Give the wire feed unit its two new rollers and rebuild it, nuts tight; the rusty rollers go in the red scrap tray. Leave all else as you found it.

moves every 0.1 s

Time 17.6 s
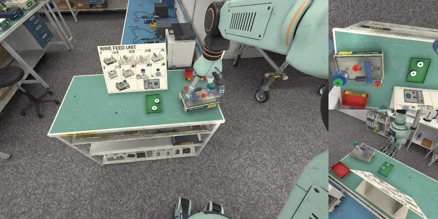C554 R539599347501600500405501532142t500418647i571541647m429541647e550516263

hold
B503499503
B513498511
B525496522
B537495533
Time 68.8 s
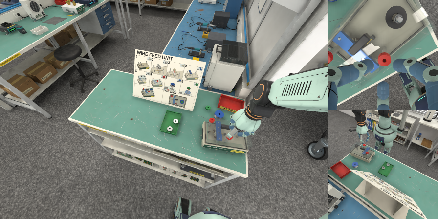C554 R579636315500600501507501400033t500476647i521512646m479512646e562512254

R500506499499508500500
R500504500
hold
hold
hold
R500503500
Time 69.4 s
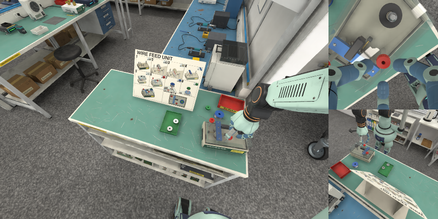C554 R579638314500600500500500400033t500475647i521512646m479512647e562513256

R500506499
R500509499
R500512500
R500513500
R500512500
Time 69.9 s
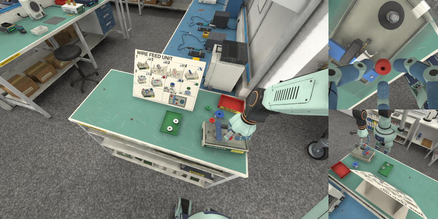C554 R579643314500600500500500400033t500475647i521512646m479512647e563515259

R500509500
R500507500
hold
hold
Rt500505500i496498500m504498500
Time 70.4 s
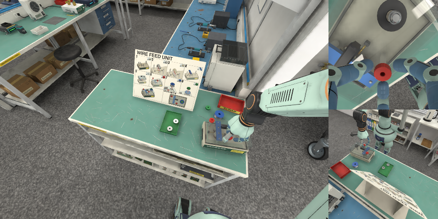C554 R579646314500600500501500400033t500475647i521512646m479512647e564516261

hold
Rt500505500m504498500
Rt500505500i496498500m504498500
Rt500501500i496498500m504498500
Ri496498500m504498500
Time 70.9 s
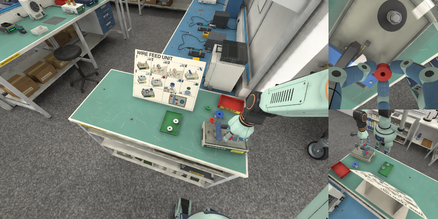C554 R579646314500600500501500400023t500480647i516509647m483510647e564516261

Rt500503499i499500500m502499499
Rt500511496i491495495m510494495
Rt500518492i482490489m519489489
Rt500521489i477486485m524486484
hold
hold
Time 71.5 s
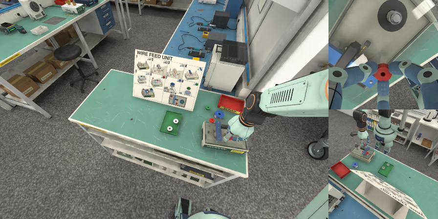C554 R579646314500600500500500400018t500483647i515509646m485509646e564516261

R500500500500475500500
R500500500500451500500
R500499500500443500500
R500500500500442500500
R500500500501442500500
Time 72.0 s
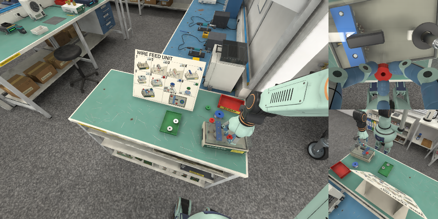C554 R579646314500600500572500431018t500483646i515508646m485509646e564516261

R500499500501442500500
R500499500500442499500
R500500500500443499500
R500500500500442500500
R500499500500443500500
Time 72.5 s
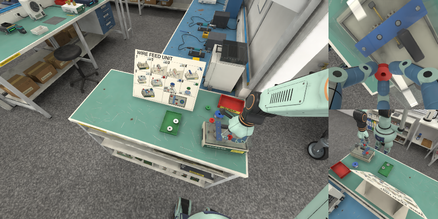C554 R579646314500600500595500532018t500483646i515509646m485509646e563516261

R500500500500442500500
R500500500500442500500
R500499500500442500500
R500499500500441500500
R500500500500443500500
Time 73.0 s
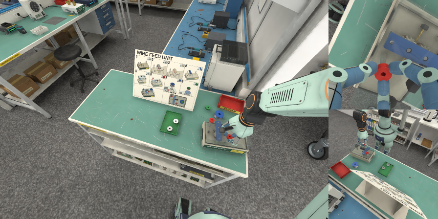C554 R579646314500600500514500599018t500483646i515509646m485509646e564516261

R500500500500442500500
R500499500501442500500
R500500500501441500500
R500500500500442499500
R500499500500443499500
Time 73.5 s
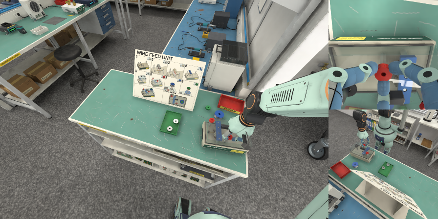C554 R579646314500600500418500557018t500483646i515509646m485509646e564516261

R500500500500442500500
R500500499500442500500
R500499500500441500500
R500500500500442500500
R500500499501445500500
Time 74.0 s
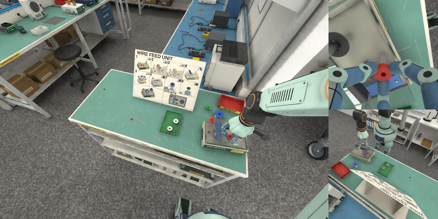C554 R579646314500600500412499452018t500483646i515509646m485509646e564516261

R500499499501451500500t500514493i483490490m517488489
R500499500500467499500t500505498i494496497m506496497
R500499500500489499500t500499500i501501500m499501500
R500498500500520500500t500497500i503501500m498502500
R500498500500546501500t500496500i504502500m496503500
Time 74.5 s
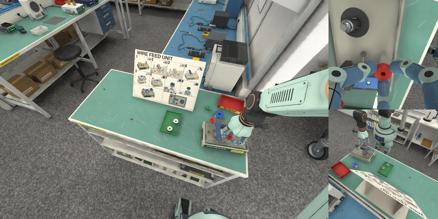C554 R579646314500600500435500424023t500481647i517510646m483510647e563516261

R500498500500557501500t500494500i505503500m495503500
R500499500500559500500t500496500m496502500
R500500500500559500500
R500500500500558500500m499500500
R500500500499558501500
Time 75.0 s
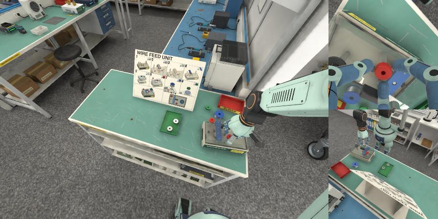C554 R579645314500600500403500523033t500476647i521512646m479513647e563515260

R500500500499559501500
R500500500500560500500
R500500500500558500500
R500500500500559501500
R500500500500559501500
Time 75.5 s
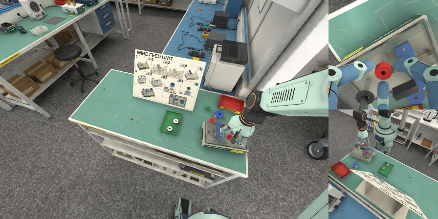C554 R579645314500600500478500598033t500476647i522512646m479512647e563516260

R500500500500559500500
R500500500500559500500
R500500500500558501500
R500500500500558501500
R500500500499559500500
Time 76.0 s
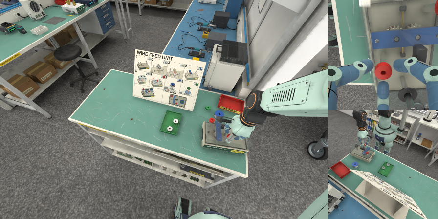C554 R579645314500600500579500562033t500476647i522512646m479512647e563515260

R500500500499558500500
R500500500500558500500
R500500500500558500500
R500501500500558500500
R500502500500559500500t500505500i496498500m504498500
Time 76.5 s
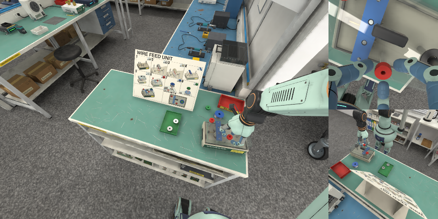C554 R579645314500600500591500458033t500476647i522512646m479512647e563516261

R500502499500559500500
R500501500500555500500t500505500m504497500
R500501500500534500500t500505500i496498500m504497500
R500501500500513500500t500500499i496498500m504497500
R500500500t500499500i496498500m504498500
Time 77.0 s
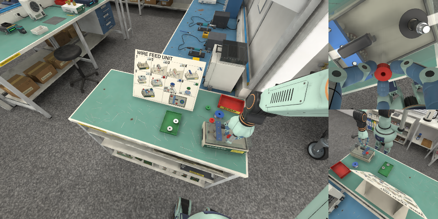C554 R579646314500600500537500407022t500481647i517510647m484509647e564516261

Rt500502499i500500499m501499499
R500500500500495500500t500510497i491495496m510495495
R500500500500475500500t500516493i483490490m518490489
R500500500500453500500t500517492i481488489m520489488
R500500500500443500500i483489490
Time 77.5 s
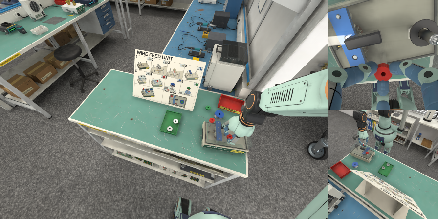C554 R579646314500600500567500426019t500483646i515509646m485508646e563516261

R500500500501441500500t500514493m518490489
R500499500501441500500i484490491m517491491
R500499500500441500500
R500500500500441500500t500513494
R500500500500440500500
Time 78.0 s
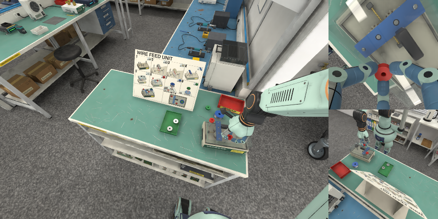C554 R579646314500600500596500529019t500483646i515509646m485509646e564516261

R500499500500442499500
R500500500500441499500
R500500500500441500500
R500499500500441500500i485491491
R500500500500441500500
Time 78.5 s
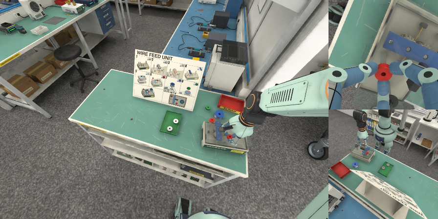C554 R579646314500600500517500598019t500483646i515510646m485509646e563516261

R500500500500441500500
R500499500500441500500m517492491
R500499500500441500500
R500500500500442500500
R500500500500442500500
